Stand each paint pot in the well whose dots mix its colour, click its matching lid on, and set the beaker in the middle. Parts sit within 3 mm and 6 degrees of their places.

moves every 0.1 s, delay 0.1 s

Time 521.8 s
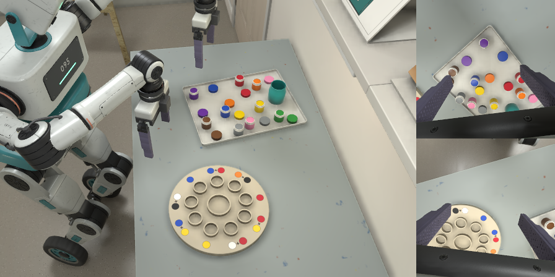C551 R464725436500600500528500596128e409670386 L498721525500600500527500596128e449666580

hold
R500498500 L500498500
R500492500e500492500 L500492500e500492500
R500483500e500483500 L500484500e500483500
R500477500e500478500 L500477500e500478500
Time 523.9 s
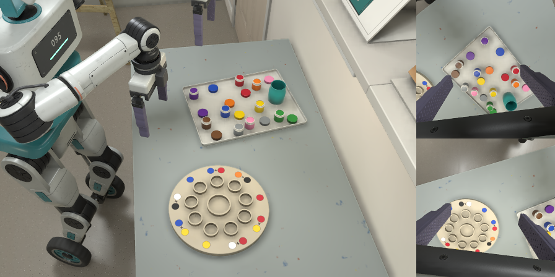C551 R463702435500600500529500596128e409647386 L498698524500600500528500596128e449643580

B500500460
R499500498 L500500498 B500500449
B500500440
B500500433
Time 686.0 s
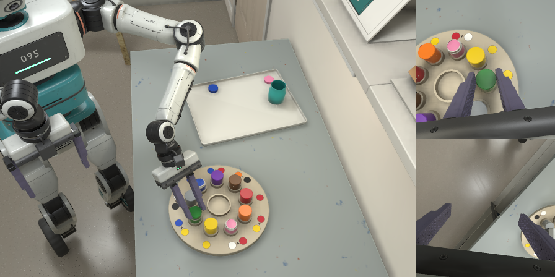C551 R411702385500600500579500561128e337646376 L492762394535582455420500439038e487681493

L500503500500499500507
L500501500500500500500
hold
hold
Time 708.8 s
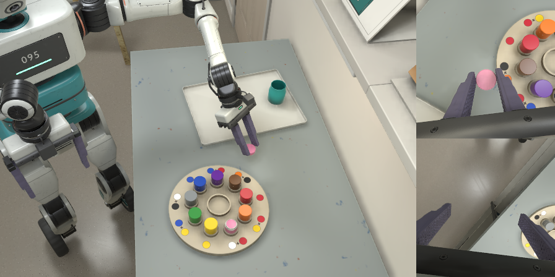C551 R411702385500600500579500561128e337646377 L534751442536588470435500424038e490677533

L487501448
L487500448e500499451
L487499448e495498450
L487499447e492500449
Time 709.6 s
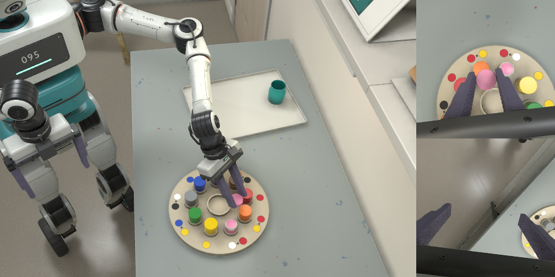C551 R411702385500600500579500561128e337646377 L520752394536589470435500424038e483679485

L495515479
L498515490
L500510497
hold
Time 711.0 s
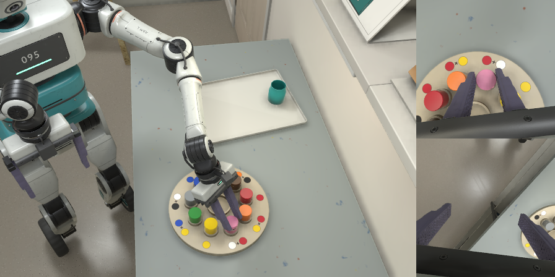C551 R411702385500600500579500561128e337646377 L518761386536588470435500424038e479685478

L500502500500500500507
hold
hold
L500501500
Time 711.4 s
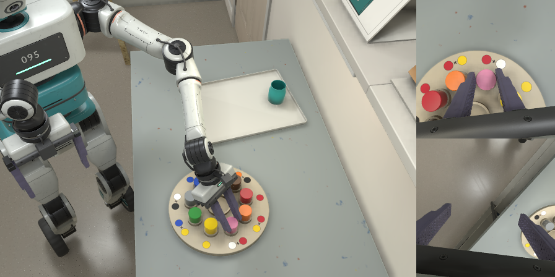C551 R411702385500600500579500561128e337646377 L518762386536588469435500424039e479685478

hold
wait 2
L501496499
L501493499
L501493499
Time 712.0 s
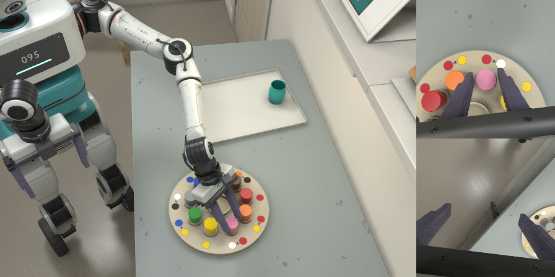C551 R411702385500600500579500561128e337646377 L518762386536588470435500424045e479685478

L501495499
L501497499
hold
hold
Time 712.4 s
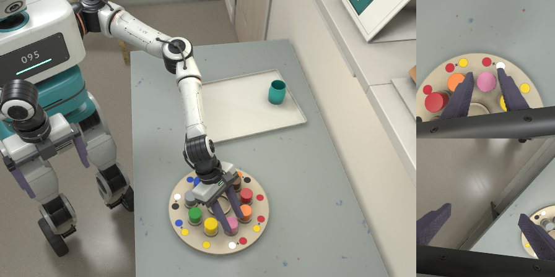C551 R411702385500600500579500561128e337646377 L519760385536588470435500424045e479684478

L500500500500500500468
hold
hold
hold
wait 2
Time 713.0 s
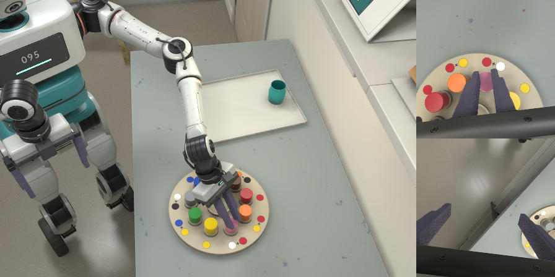C551 R411702385500600500579500561128e337646377 L519760385536588470435500424013e479684478

hold
L500503501
L500506501
L500508500
L500510500
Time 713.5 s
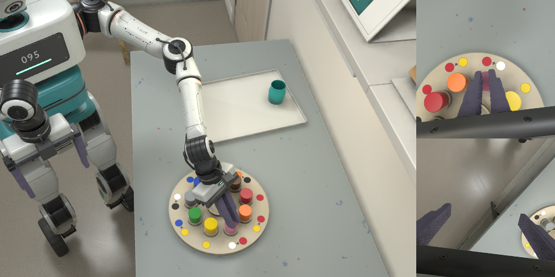C551 R411702385500600500579500561128e337646377 L519761385536588469435500424013e479685478

L500515501
L500519501
L499520501
L500521501
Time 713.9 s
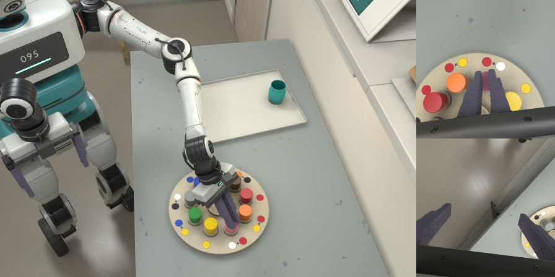C551 R410702386500600500579500561128e337646377 L519761385537587468435500424013e479685478

L500522501
hold
hold
L499515501
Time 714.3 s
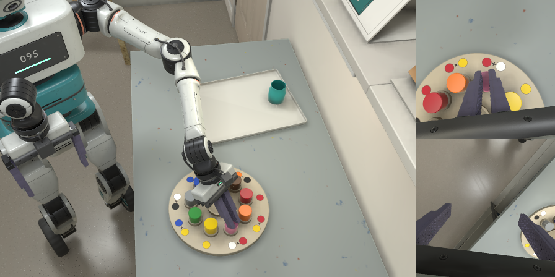C551 R410702386501600500579500561128e337646377 L519761385537587468435500424013e479686478

L500508502
L501495506502500502500
L504484513501499502540
L509480526501497502540
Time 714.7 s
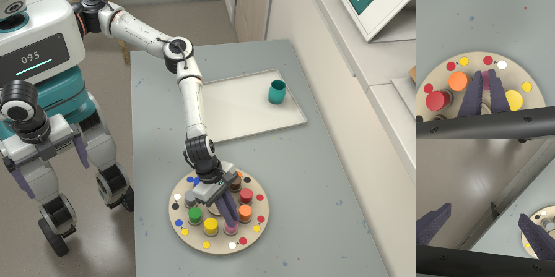C551 R411702385500600500579500561128e337646377 L519759387536589470435501424013e479684479

L513487540501496502540
L516494549502495502540
L517497552502494503537
L517498552502494503500e512491541
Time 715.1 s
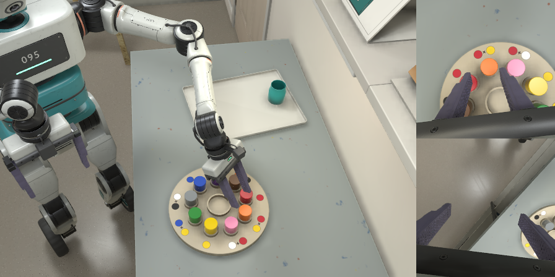C551 R411702385500600500579500561128e337646377 L526754405535590474441500420053e487680493

L517498553502495503500
L517498553502495503500
L517498553502494503500
L517498552502494503500
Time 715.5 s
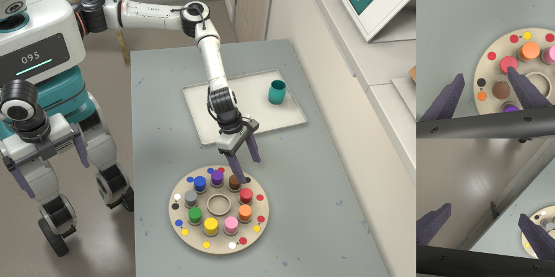C551 R411702385500600500579500561128e337646377 L533753428533592479448500415082e491677511

L517498552502494503500
L517498553502494503500
L517498553502495503500
L517498552502495503500
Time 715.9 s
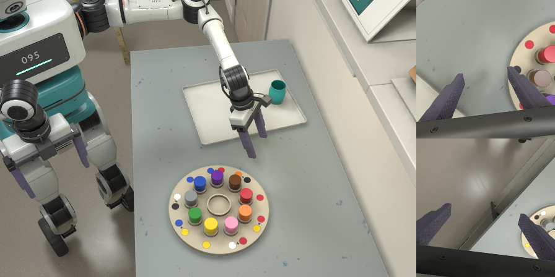C551 R411702385500600500579500561128e337646377 L541752452531594484455500411082e491677528

L518498552501494503500
L518498552501494502500
L517499553502494502500
L517498553502494503500
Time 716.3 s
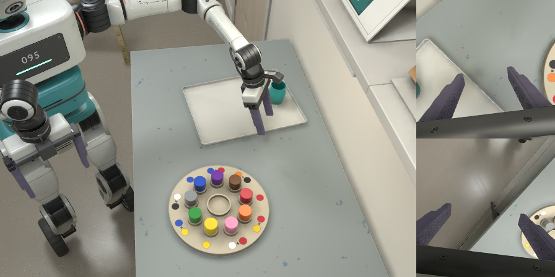C551 R411702385500600500579500561128e337646377 L549751475529595488463500407082e488677542

L517498552501494503500
L517498552501495503500
L517498552501495503500
L517498552501494503500
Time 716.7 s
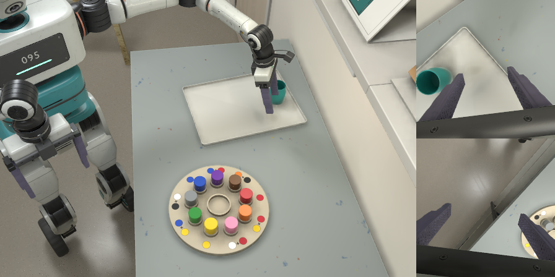C551 R411702385500600500579500561128e337646377 L557750498525597492471500404082e485678552

L517499551501494503500
L516501548501495502500
L514504543501495502500
L509513529e502499498
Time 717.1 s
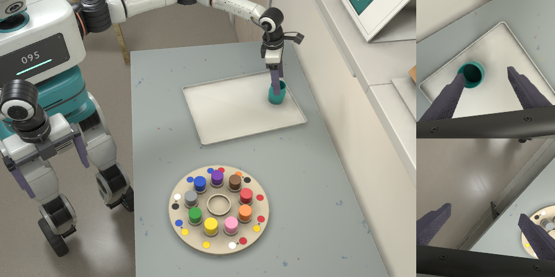C551 R411702385500600500579500561128e337646377 L565750519521598495479499402082e483678555

L505520515501498500500
L503518506
L501512502
L500505500
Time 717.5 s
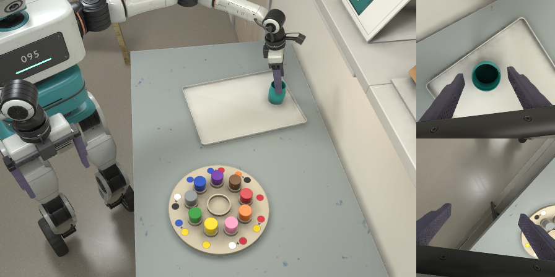C551 R411702385500600500579500561128e337646377 L567758526521598496482500402082e484679554

hold
hold
L500504499
L500509499
L500515500
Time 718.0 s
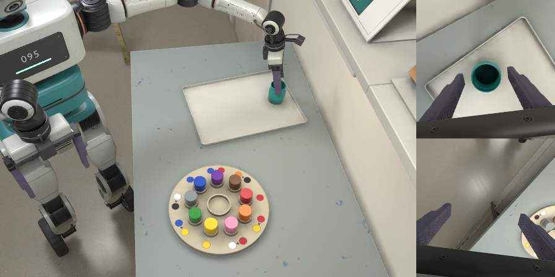C551 R411702385500600500579500561128e337646377 L567759526521598496482500402082e484679554

L500519500
L500520500
L500517500
L500512500
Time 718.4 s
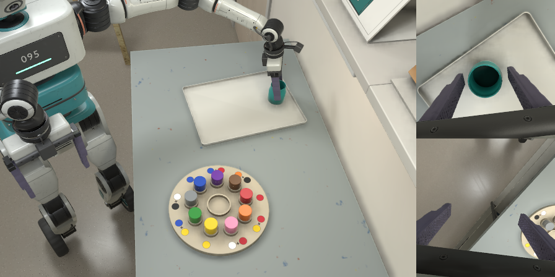C551 R411702385500600500579500561128e337646377 L567766526521598496482500402082e485681552

L500507500
hold
hold
L500500499500500500478
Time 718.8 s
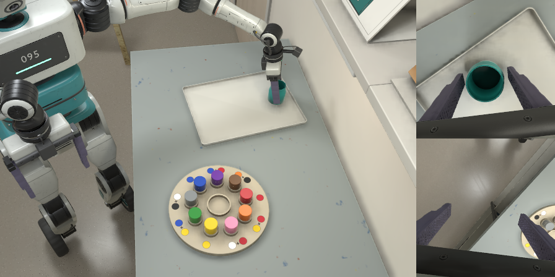C551 R411702385500600500579500561128e337646377 L567770526521598496482500402082e485682551

hold
L500500500
hold
hold
